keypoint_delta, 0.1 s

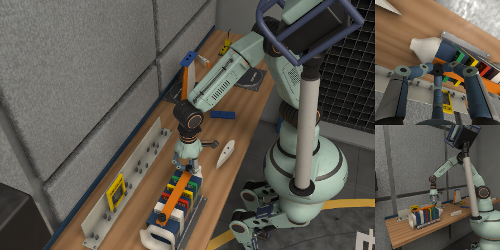R 7 977 809, 1 100 0, -48 1 -88, 20, tips 0 -18 144, 15 10 144, -15 10 144. Base. Camera 1148, 0 69 72, 100 0 0

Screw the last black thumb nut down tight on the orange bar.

R501498502502500477499500519t500526483i468479473m531479473 B500500500
